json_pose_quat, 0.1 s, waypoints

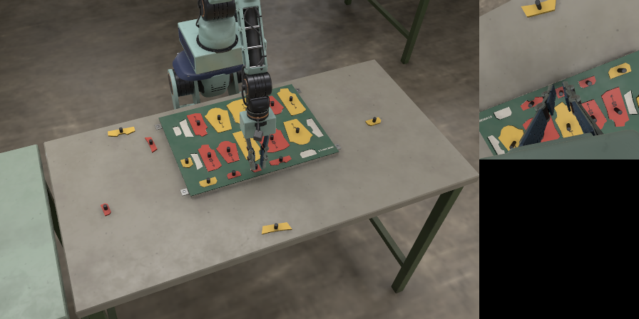R 529 -41 54, 15 -1 -99, -10 -99 0, 20. Base. Camera 1440 -466 1222, -61 24 -76, 35 94 2
{"arm": {"position": [0.529, -0.041, 0.054], "rotation": [0.003, 0.996, -0.052, 0.078], "gripper": 0.020}, "base": [0.000, 0.000, 0.000]}

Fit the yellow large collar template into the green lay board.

{"arm": {"position": [0.608, -0.050, 0.059], "rotation": [0.008, 0.988, -0.141, 0.069], "gripper": 0.030}}
